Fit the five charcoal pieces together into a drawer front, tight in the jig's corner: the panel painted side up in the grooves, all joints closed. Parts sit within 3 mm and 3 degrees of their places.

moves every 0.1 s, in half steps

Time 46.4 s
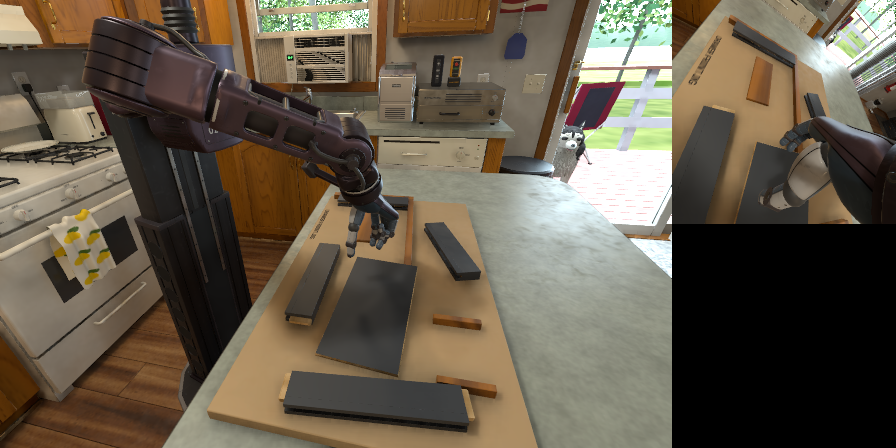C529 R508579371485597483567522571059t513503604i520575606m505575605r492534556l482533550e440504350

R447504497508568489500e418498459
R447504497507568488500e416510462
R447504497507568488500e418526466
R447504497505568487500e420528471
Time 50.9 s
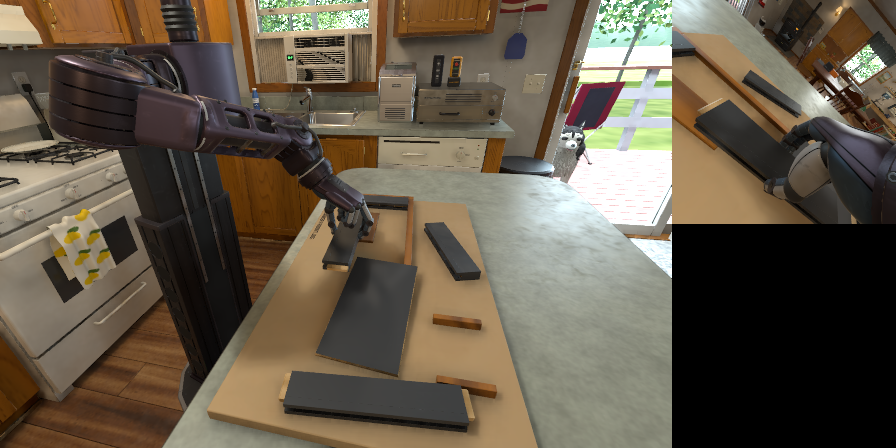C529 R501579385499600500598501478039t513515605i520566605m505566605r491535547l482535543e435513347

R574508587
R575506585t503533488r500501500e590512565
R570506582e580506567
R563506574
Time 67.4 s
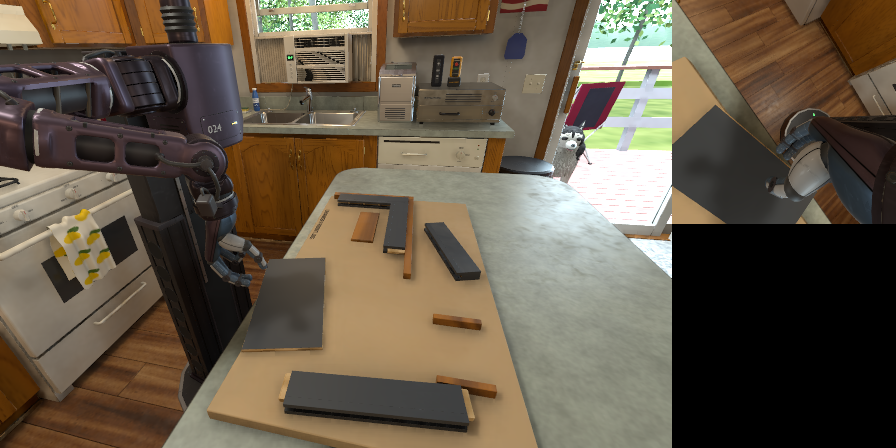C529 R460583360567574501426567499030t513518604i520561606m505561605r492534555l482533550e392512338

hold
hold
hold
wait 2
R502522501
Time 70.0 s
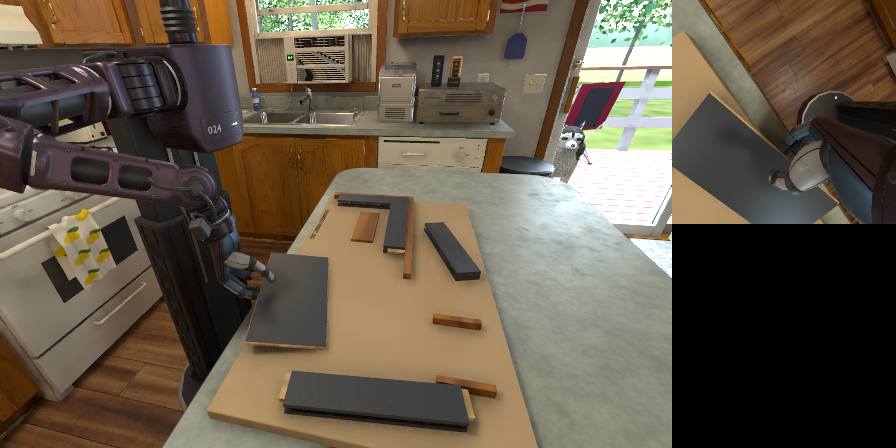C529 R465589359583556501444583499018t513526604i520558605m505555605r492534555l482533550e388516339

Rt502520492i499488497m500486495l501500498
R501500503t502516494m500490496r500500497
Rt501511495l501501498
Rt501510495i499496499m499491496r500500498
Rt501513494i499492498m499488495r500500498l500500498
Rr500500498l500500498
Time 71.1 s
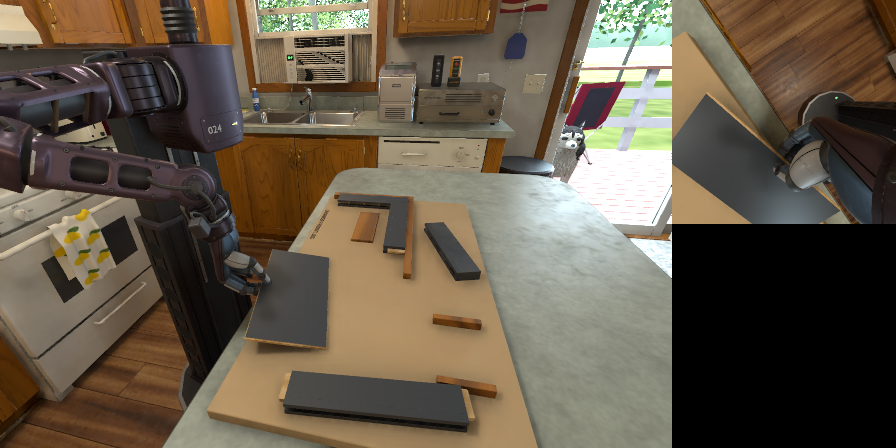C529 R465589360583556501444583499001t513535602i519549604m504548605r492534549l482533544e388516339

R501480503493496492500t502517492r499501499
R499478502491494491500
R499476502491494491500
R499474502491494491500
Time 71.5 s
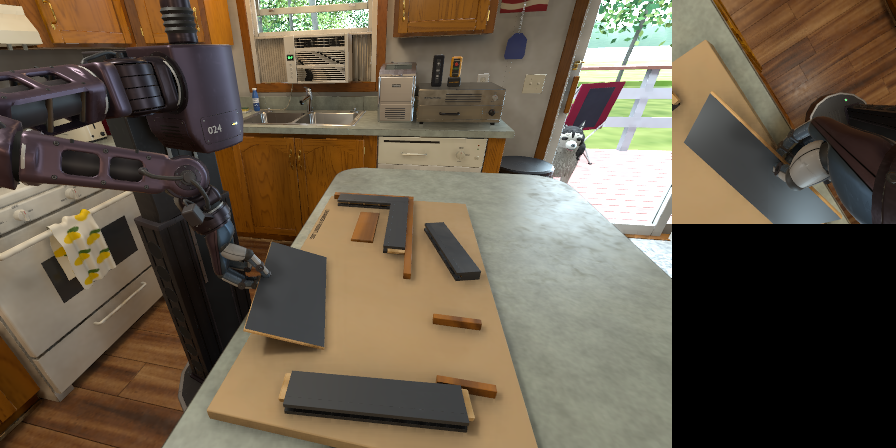C529 R465584359586551501450586491001t513535602i520549604m503547604r491534548l482534543e384516340

R501468503493496492500t502518491i498492497r500501499l500501500
R501456503495496493500
R507448508497498494500
R519444519498502495500
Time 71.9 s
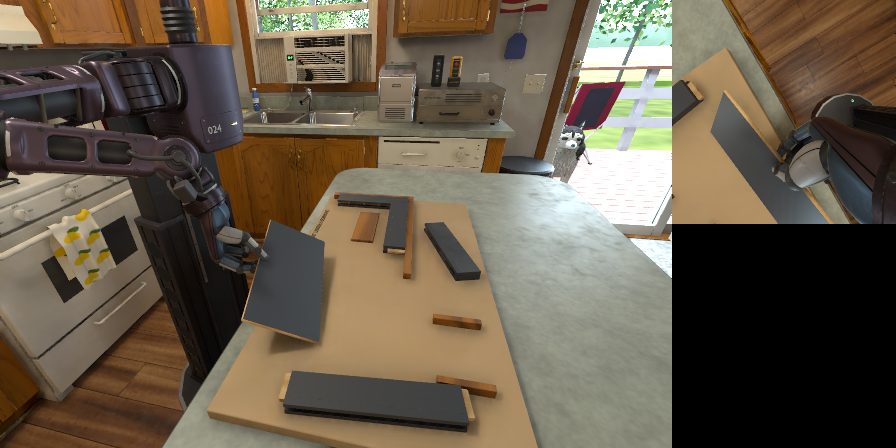C529 R465576360588547501454588488000t515535603i519549604m503545603r491535547l482535543e380515341

R539458537499506497500i499491497m501492496r500501499
R560478557501508498500
R571496571501510498500e630484489
R569502579499510497500e640484499
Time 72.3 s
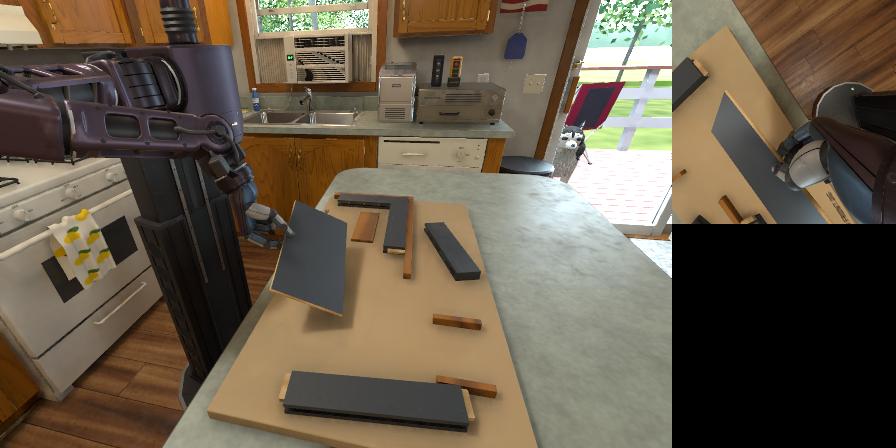C529 R475572369589546496454588490000t515535603i519549604m504545603r492536547l482535543e398512338

R563500583499510497500t499519490e637492511
R555500588499510497500
R551502592501510498500e634500537
R547502595501510498500e637476554
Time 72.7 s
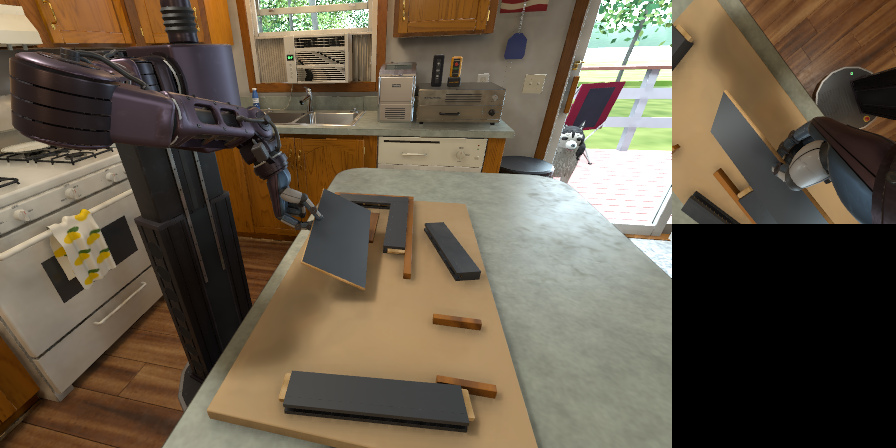C529 R488572388589544489455589494000t515535603i519549604m504546603r492536547l482535543e425512343

R543500598499508497500e638456573
R538498599499508497500e630448589
R533498601499508497500e618444603
R528500601501508498500e605444619
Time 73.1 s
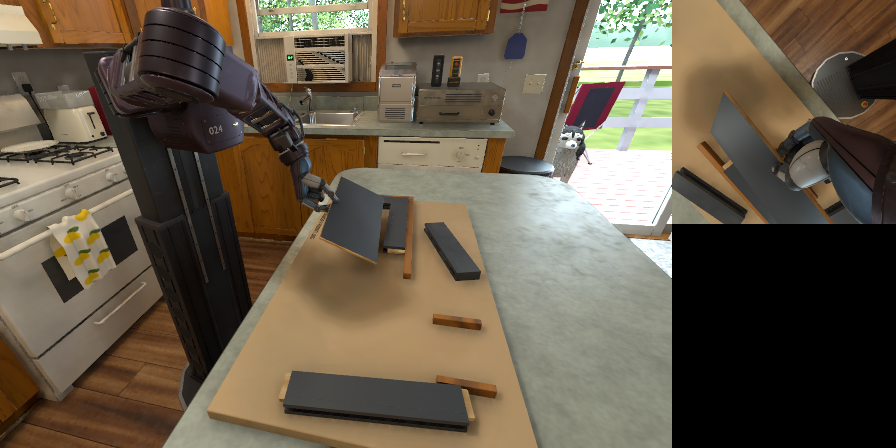C529 R496572407589543484456590496000t514534603i519549604m504546603r492536547l482535543e452502359

R525500594501508498500e585456613
R519500580501506498500t498519491m501493497e560482588
R511500556501504498500
R504500527
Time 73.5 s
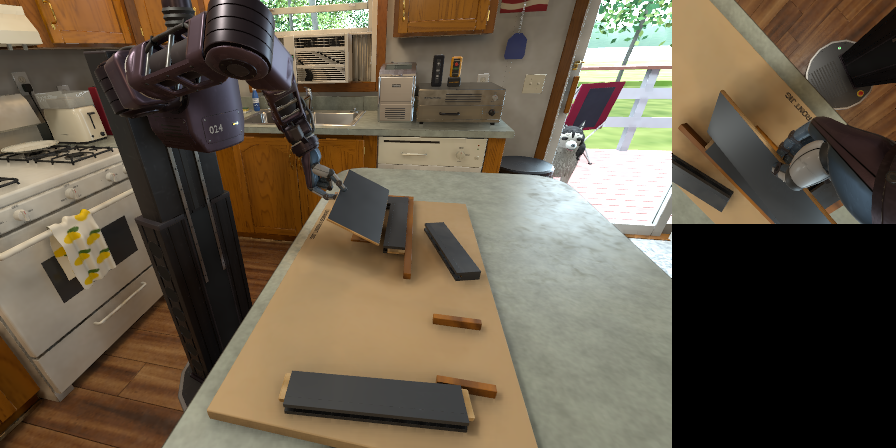C529 R499572420589542480457590498001t514534603i519549604m506546604r492536547l482535543e465497378

R501498507
hold
hold
R498512504494500499500t499520489
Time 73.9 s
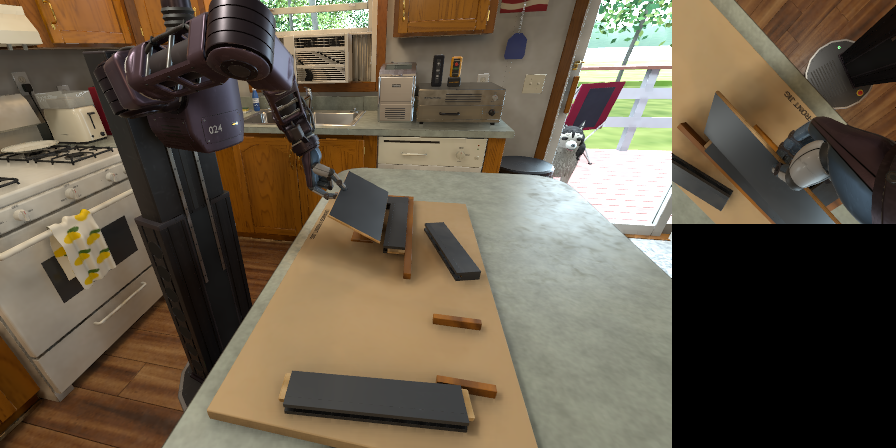C529 R499572421589542480457590498001t514534603i519549604m506546604r492536547l482535543e465497378

R495524504488498498500
R495532504488498498500
R498534504490500497500
R499534502
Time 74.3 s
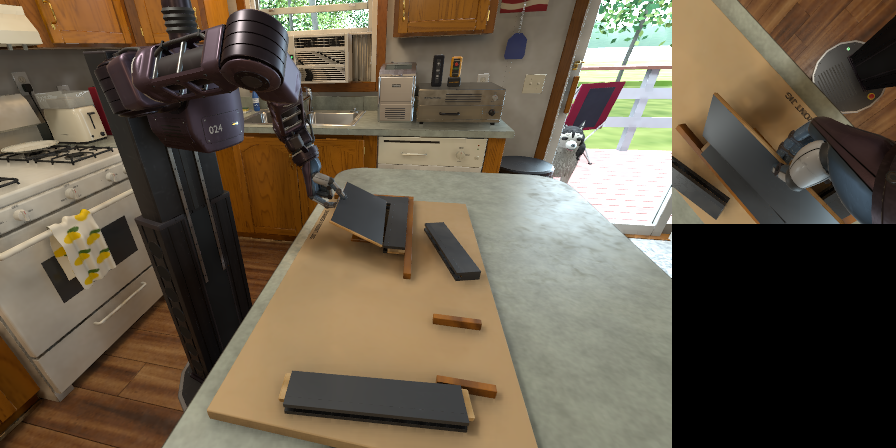C529 R499579421589539478458590491001t513534602i519549604m506547604r492536547l482535543e469502382

R498534504497500501500
R496526503501500503500
R496518503504502505500
R495512502506502506500
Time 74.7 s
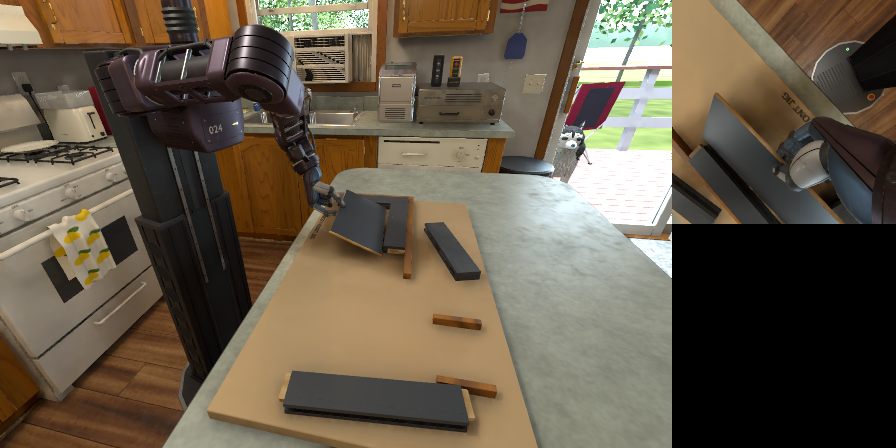C529 R498584421588541478456589492001t513535602i519549604m506547604r492536547l482535543e470506383

R495510502508502506500
R496508503509502505500
R496506503507502504500
R496506503507502504500
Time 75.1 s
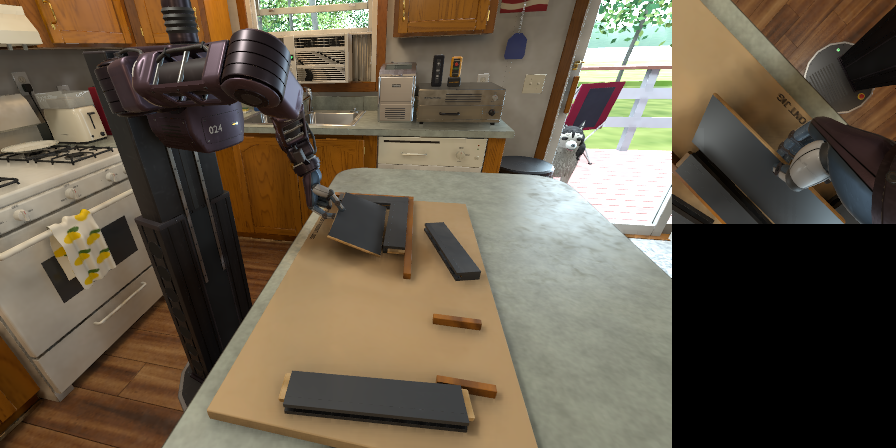C529 R498586421587545479453588497000t513535602i519549604m506547605r492536547l482535543e469507381

R496506503509504505500
R496506503509504505500
R496506503509504505500t500518491m498490495
R496508503509502505500
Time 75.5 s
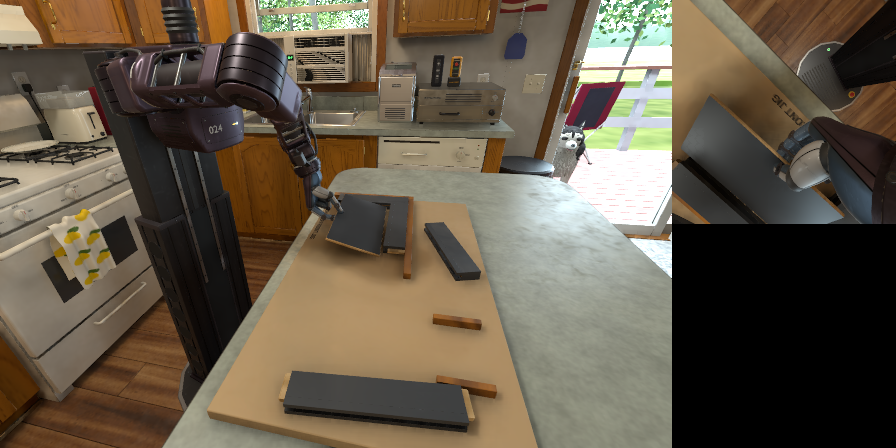C529 R497587422584550480450587504000t513535602i519549604m506548605r492536547l482535543e468508379

R496508503509502505500
R496508503510502503500
R496506503508504502500
R496504503506502501500t502517492m499488494
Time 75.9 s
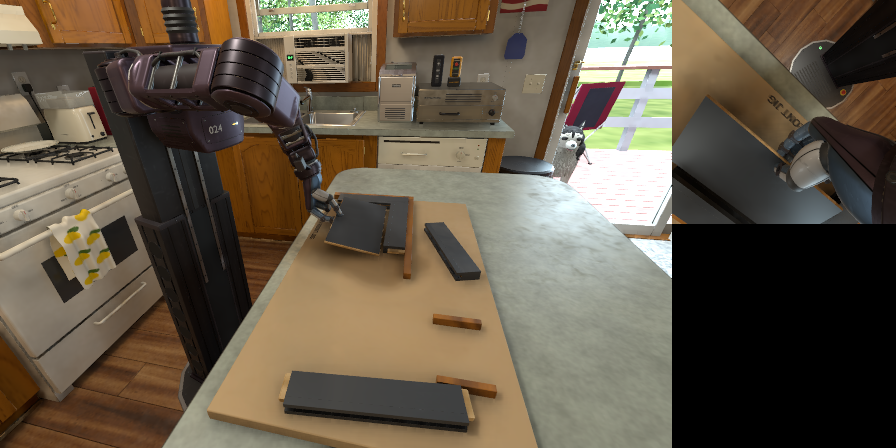C529 R497589422583552481449585511000t512536602i519549604m505548605r492536547l482535543e466510376

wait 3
Rm501487493
hold
R496500503
hold
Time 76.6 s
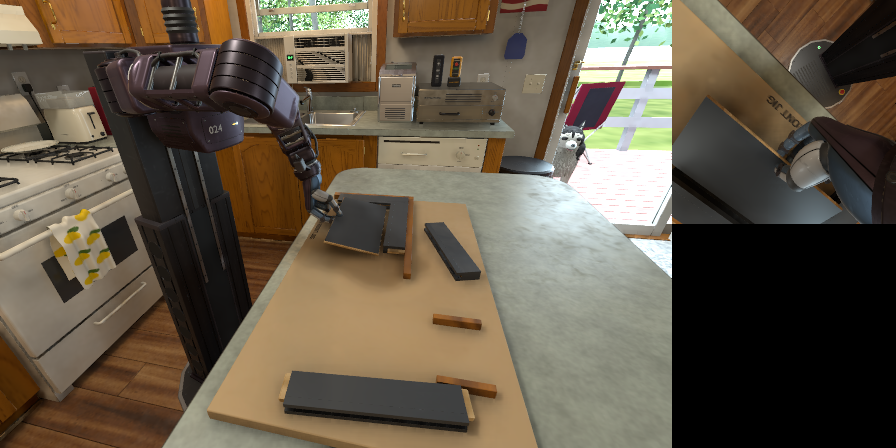C529 R496589422583553482449585511000t511536602i519549604m502548605r492536547l482535543e466510376

hold
hold
R502498501501500507500t502509496i500496498m502493496
R504496500501500514500t501500500i500499500m500499500e495500493
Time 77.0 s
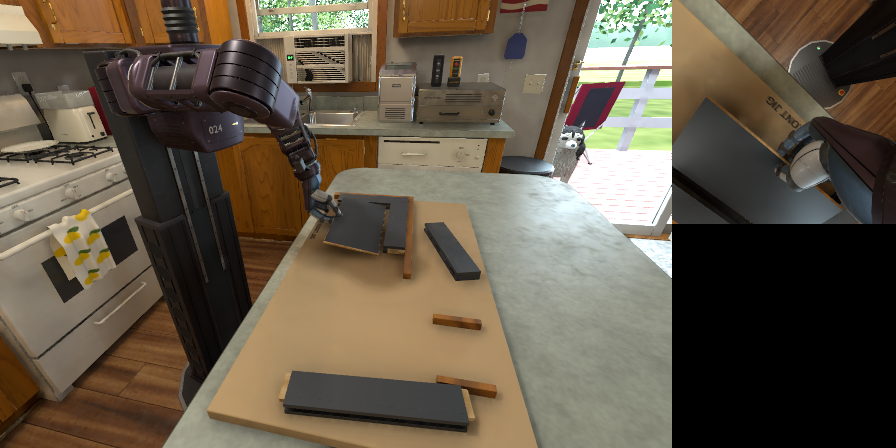C529 R496589422582554482447584511001t511536602i519549604m502548605r492536547l482535543e466510376

R506494501504502518500t500498500i500502500m499502500
R506494501504502518500t500496500i500504500m499504500e493504487
R506494501505500516500t500487501i500511500m499511499r500500501l500500501
R506496501504500518500t501477502i500521500m500519499r500498505l500498504
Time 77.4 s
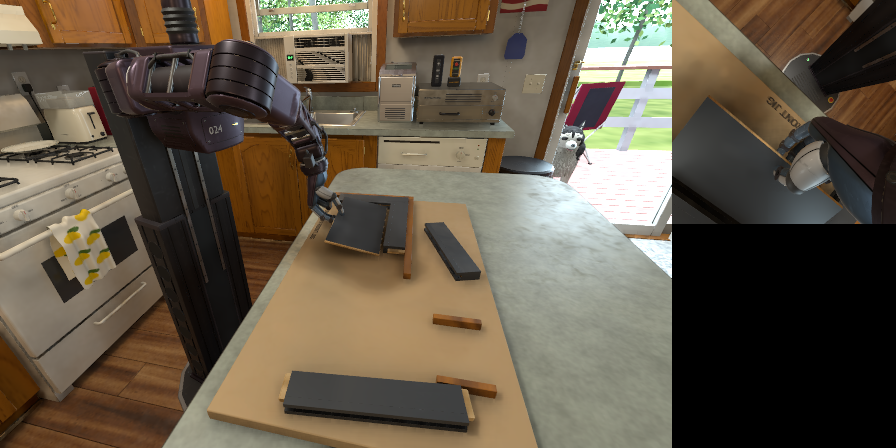C529 R497588421575564483438577514011t511531602i519554604m501554606r492536547l482535543e465510374

R506496501504500518500t501481502i501516501m502515500r500499504l500499503
R506494501504500518500m502510499r500498504l501498505
R504496502504500518500i501499500m504504499r500499504
R501498503504500518500m504501499r500499504
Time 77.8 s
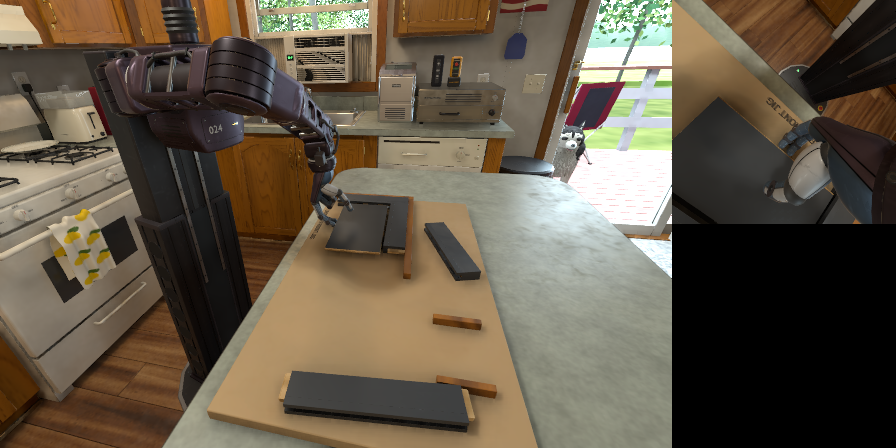C529 R498588421566573485428568516045t512512604i520570605m503570605r492534552l482533548e465509374

R498500504505500521500m502499500r500500503
R494502503505500521500m500498501l500500501
R495502504503500515500m499498501
hold
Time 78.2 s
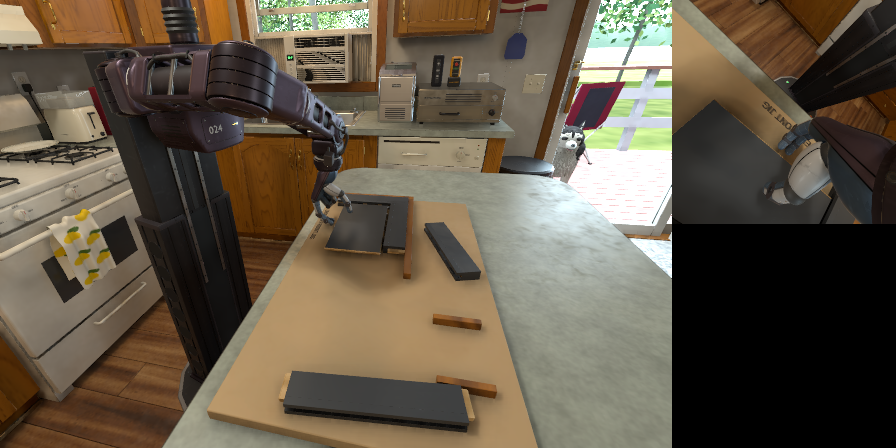C529 R497589422556582487420558518044t512512604i520567605m505569605r492534555l482533550e465510374

R499500502m500499500
hold
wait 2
R505500498
R513500498
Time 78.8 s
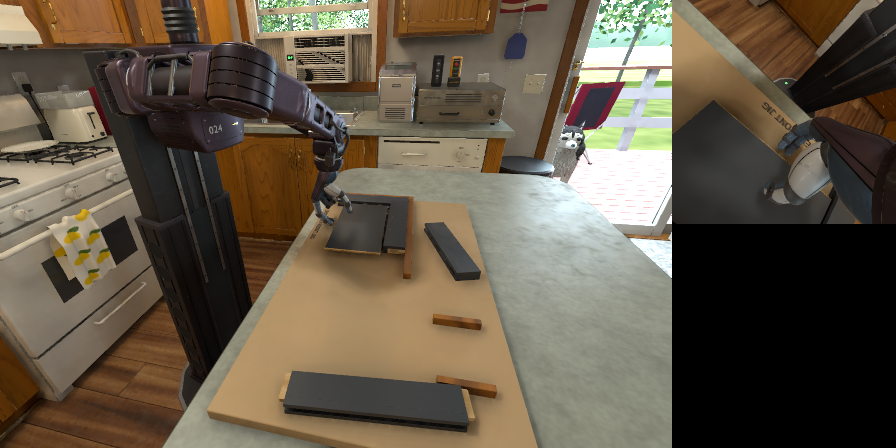C529 R497589421556582487420557518043t512512604i520567605m505568605r492534555l482533550e465511374

R516500495
R516500495
R516500495
R514500494
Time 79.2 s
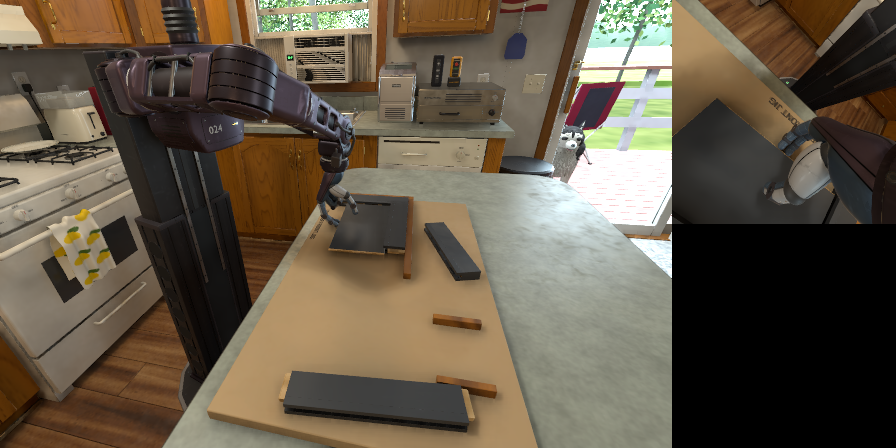C529 R501589420556582487420557518043t512512604i520567605m505568605r492534555l482533550e465511374

hold
R504500500
hold
hold
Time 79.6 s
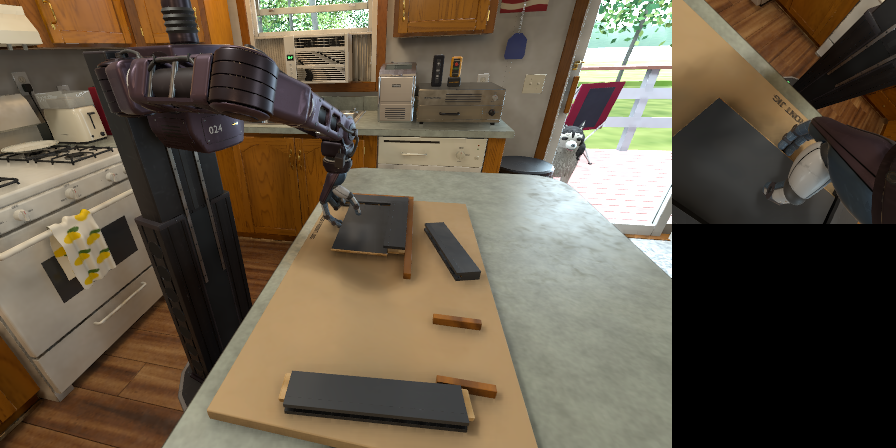C529 R502589419556582487420557518044t512512604i520567605m505568605r492534555l482533550e465512374

R499498502
hold
hold
hold
R499498502
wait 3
R488484505
R479468505t500494500i500506500m500506500
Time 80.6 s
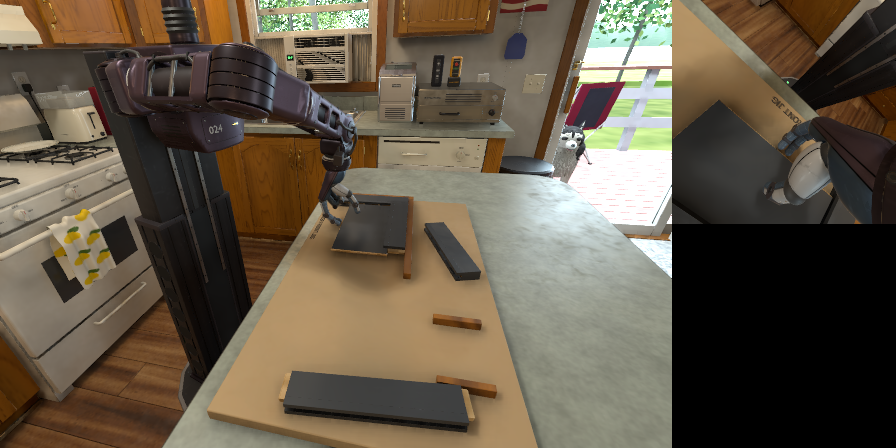C529 R502588419556582487420557518043t512512604i520567605m505568605r492534555l482533550e465511374

R480450496502514501500t500492500i500508500m500508500
R489446483503530504500e483462482
R500462466503550506500e480470478
R506484451503564508500
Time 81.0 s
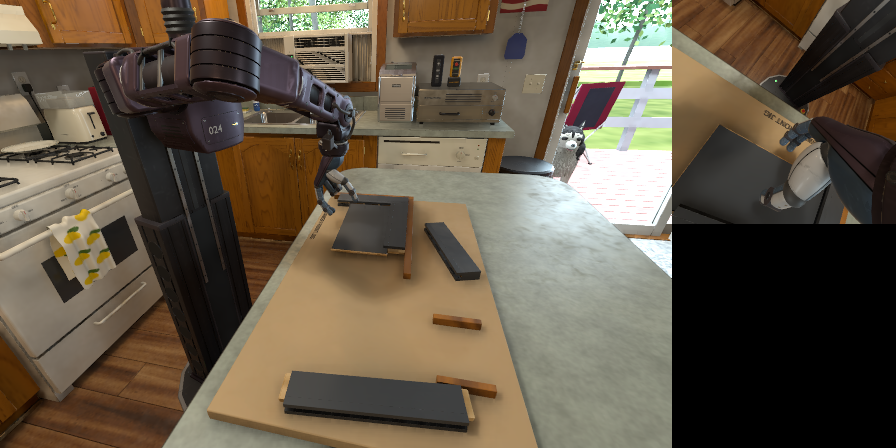C529 R499579415549584476425555538059t512504604i520575605m505576605r492534555l482533550e462504370

R508498446504572509500
R508502443505574507500
R508502443508574506500
R508500443508574506500e475506471
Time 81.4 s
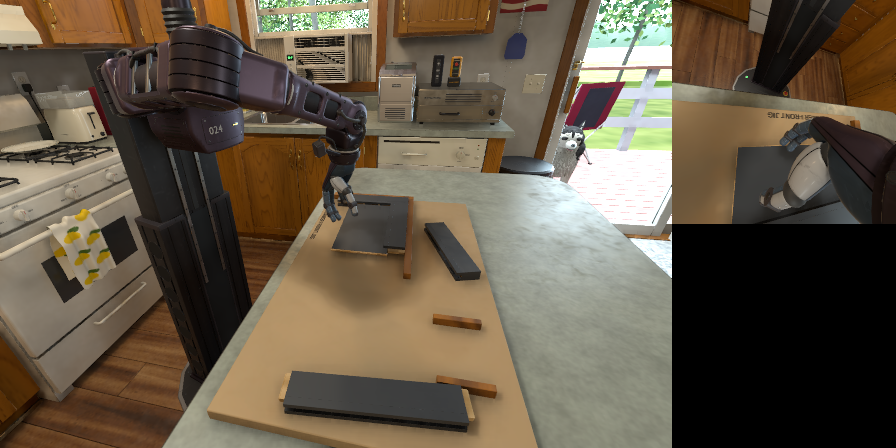C529 R500579402528587460451548572059t512504604i520575605m505576605r492534555l482533550e457506364

R507500445509572505500e476502474
R508500443507572504500
R508500441508574502500
R508500441509574500500
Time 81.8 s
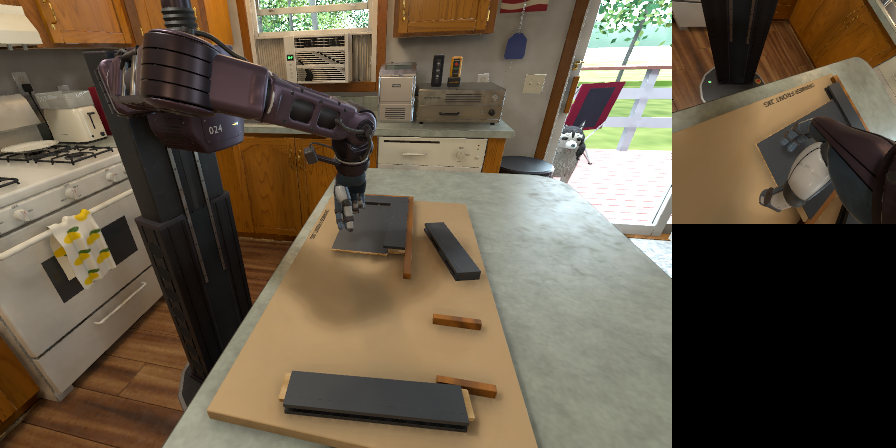C529 R501579390504590457492543590059t512504604i520575605m505576605r492534555l482533550e451507358

R507500440509572500500
R505500439510574498500e463500471
R507500440508574497500
R507500440507572495500
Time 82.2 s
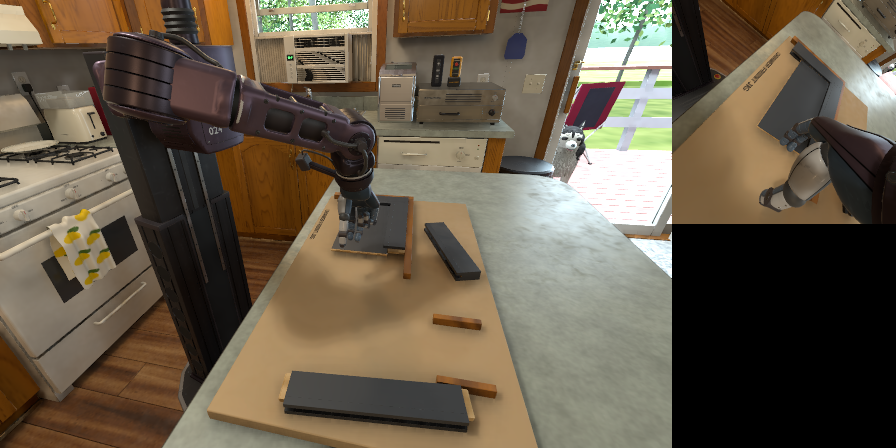C529 R502580379487593465532537587059t512504604i520575605m505576605r492534555l482533550e444508353

R507500440507572495500
R506500438508574493500
R504500437506574492500e466496480
R503500438505574491500e466490482
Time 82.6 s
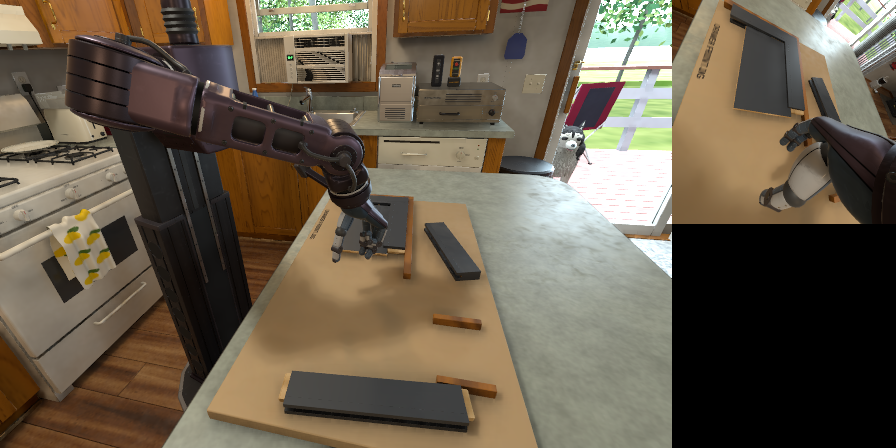C529 R503580367476595480572531562059t512504604i520575605m505576605r492534555l482533550e437508348

R504500441505572491500e469486486
R503500438505572491500
R503500438503572490500
R503500438500574491500e474502489
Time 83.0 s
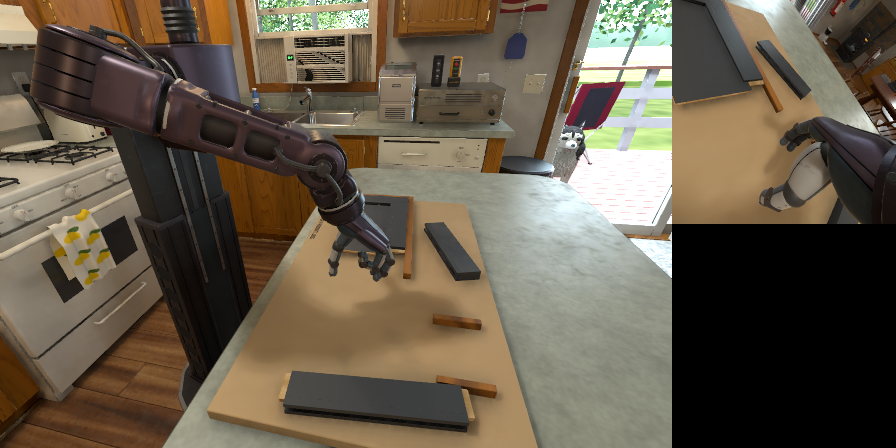C529 R504580353476597497596524515059t512504604i520575605m505576605r492534555l482533550e431506345

R501500442498574490500
R502500440498574490500e478510491
R502500440497574489500e488510493
R502500440496574491500
